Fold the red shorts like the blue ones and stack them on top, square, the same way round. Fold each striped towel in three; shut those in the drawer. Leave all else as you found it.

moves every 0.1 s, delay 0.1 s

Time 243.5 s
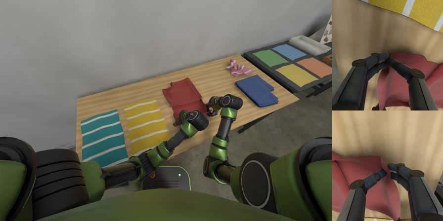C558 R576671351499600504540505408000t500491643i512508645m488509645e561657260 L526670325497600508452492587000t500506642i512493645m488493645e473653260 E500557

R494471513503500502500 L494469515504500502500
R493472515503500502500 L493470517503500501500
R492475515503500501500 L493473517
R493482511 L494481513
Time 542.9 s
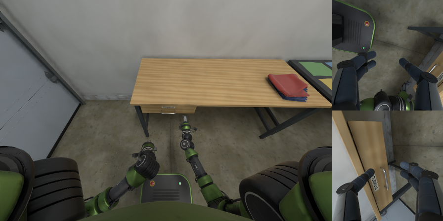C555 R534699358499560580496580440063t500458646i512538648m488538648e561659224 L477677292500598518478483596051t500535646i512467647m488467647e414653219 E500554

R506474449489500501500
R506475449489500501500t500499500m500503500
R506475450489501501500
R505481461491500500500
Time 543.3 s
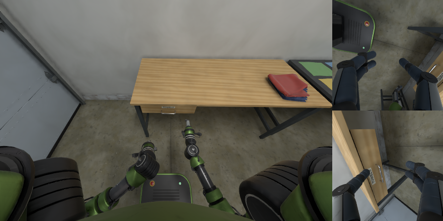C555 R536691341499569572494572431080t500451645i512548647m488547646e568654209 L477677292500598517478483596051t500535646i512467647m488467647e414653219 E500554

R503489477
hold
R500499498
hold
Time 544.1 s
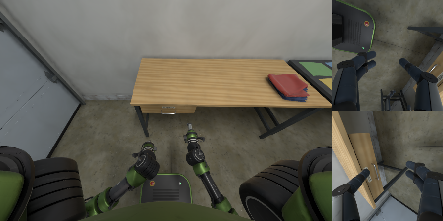C555 R538686332499575567494566426080t500451646i512548647m488548647e572650203 L477677292500598518478483596051t500535646i512467647m488467647e414653219 E500554

hold
hold
hold
hold
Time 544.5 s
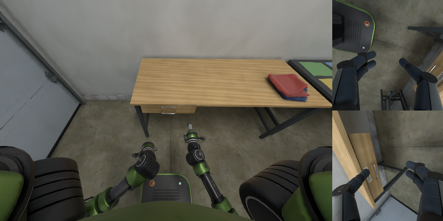C555 R538686332499575567494566426080t500451646i512548647m488548647e572650203 L477677292500598518478483596051t500535646i512467647m488467647e414653219 E500554

done
